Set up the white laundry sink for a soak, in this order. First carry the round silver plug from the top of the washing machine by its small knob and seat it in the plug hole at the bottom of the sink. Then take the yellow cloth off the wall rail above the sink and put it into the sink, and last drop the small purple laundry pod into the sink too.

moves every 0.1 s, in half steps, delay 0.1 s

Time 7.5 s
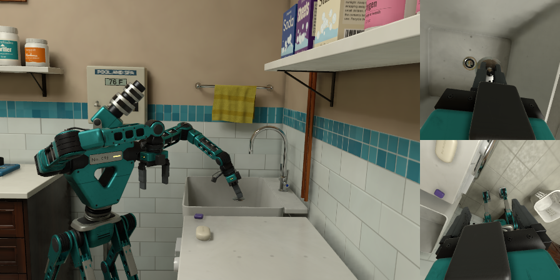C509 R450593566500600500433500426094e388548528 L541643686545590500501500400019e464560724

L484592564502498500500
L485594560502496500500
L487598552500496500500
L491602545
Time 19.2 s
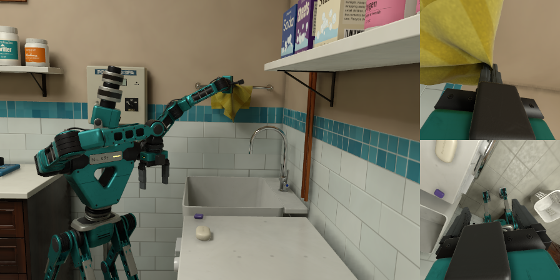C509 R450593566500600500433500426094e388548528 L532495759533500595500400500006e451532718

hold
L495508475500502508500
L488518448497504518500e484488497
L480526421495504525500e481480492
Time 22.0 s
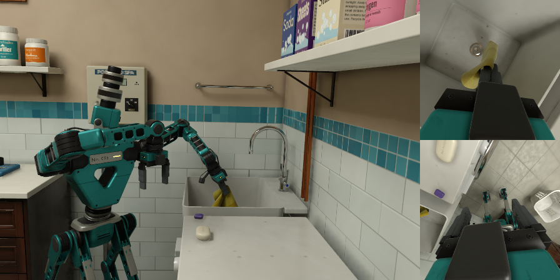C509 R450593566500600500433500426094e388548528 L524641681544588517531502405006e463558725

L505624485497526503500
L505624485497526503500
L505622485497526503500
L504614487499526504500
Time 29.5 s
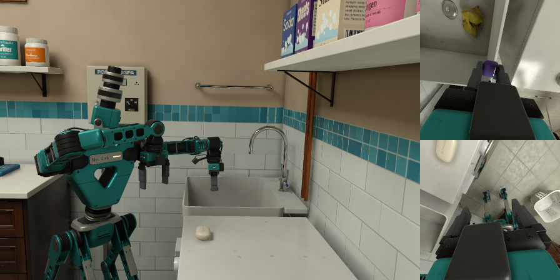C509 R450593566500600500433500426094e388548528 L511618650505600500504500400032e476578715

L548528604502484494500
L546550597502484494500
L541574581499486496500e466488530
L534592562499490496500
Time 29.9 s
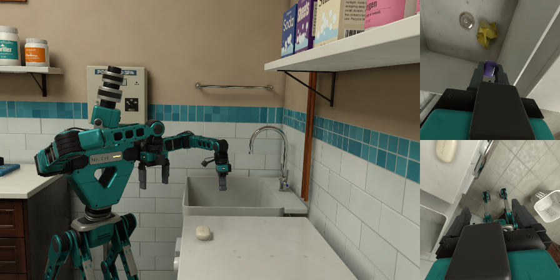C509 R450593566500600500433500426094e388548528 L521629671509600501515500401028e466573725

L525606541501492496500
L516618524501494498500
L510620507501496498500
L508622500
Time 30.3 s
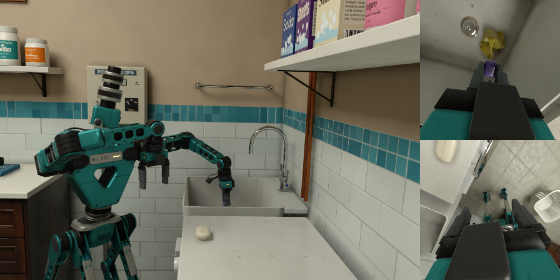C509 R450593566500600500433500426094e388548528 L525651678510599502520500402028e467573724

L506622495499498498500
L504622495
L503618497501498498500
L503610497
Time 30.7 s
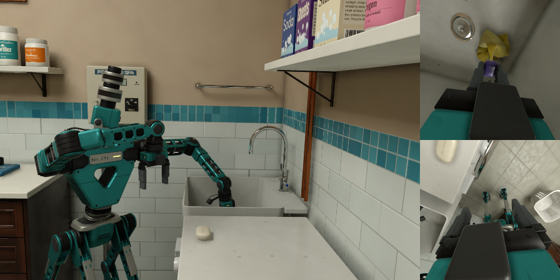C509 R450593566500600500433500426094e388548528 L527681678511599503522500402028e476583716

L504588495500498500500
L501560496
L501534498
L501514498
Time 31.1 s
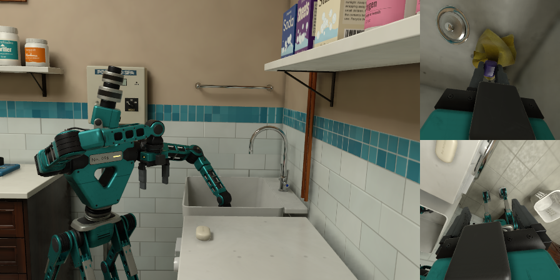C509 R450593566500600500433500426094e388548528 L527695677511599503523500403028e479591710

hold
hold
L500500500500500500527
L500500500
hold
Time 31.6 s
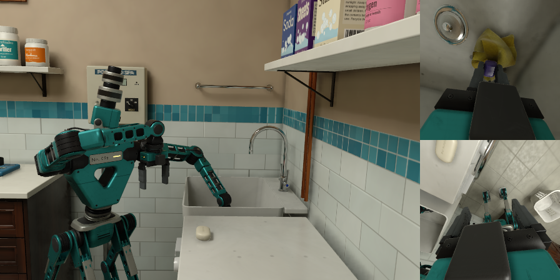C509 R450593566500600500433500426094e388548528 L527696677511599503523500403037e479591710

hold
hold
hold
L500500500500500500539
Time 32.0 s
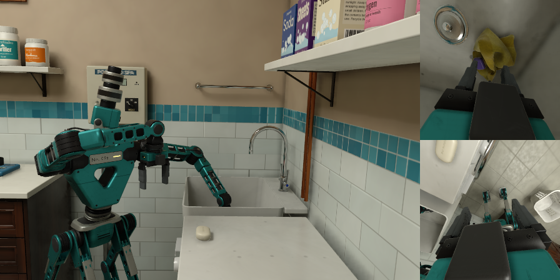C509 R450593566500600500433500426094e388548528 L527696677511599503523500403055e479591710

L498486499
L498466499
L496440501
L494418500
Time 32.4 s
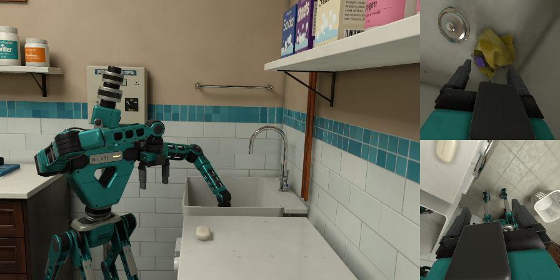C509 R450593566500600500433500426094e388548528 L527688677511599503523500403091e477587713

L492402500
L490394499
L490392499
L490392499
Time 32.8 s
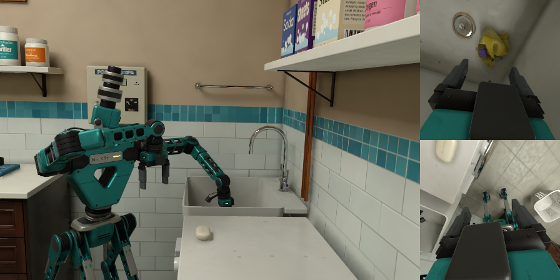C509 R450593566500600500433500426094e388548528 L524665677512599503523500403094e471576721

L490390499e469476528
L492388500
L492390500
L490390499
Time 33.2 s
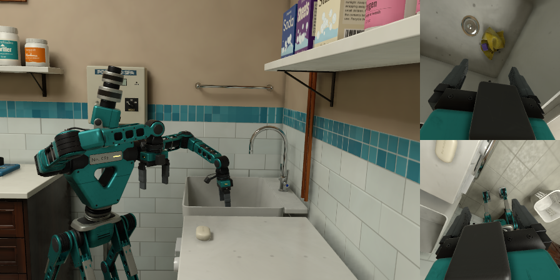C509 R450593566500600500433500426094e388548528 L522640677512599503522500403094e464572726

L490398497
L492408498
L496428501
L496452499
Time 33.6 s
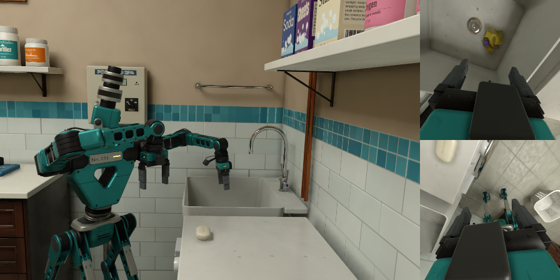C509 R450593566500600500433500426094e388548528 L520620677512599503523500403094e462570728

L498474499
L500490500
hold
hold
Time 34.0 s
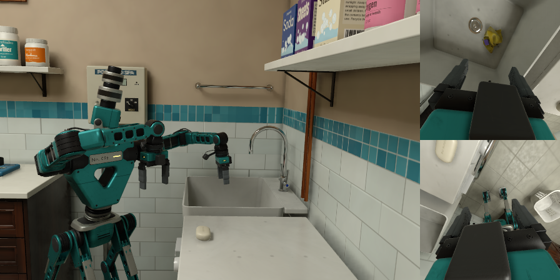C509 R450593566500600500433500426094e388548528 L520617677511599503523500403094e462570728

hold
hold
hold
hold
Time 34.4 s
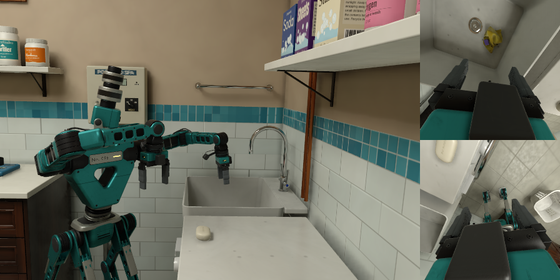C509 R450593566500600500433500426094e388548528 L520617677511599503523500403094e462570728

hold
hold
hold
hold
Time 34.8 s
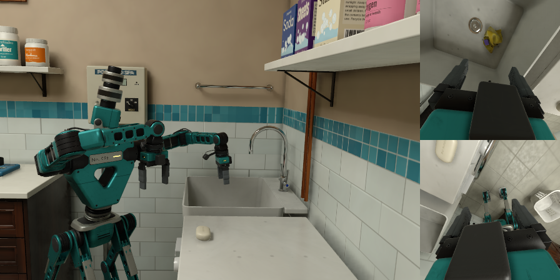C509 R450593566500600500433500426094e388548528 L520617677511599503523500403094e462570728

done
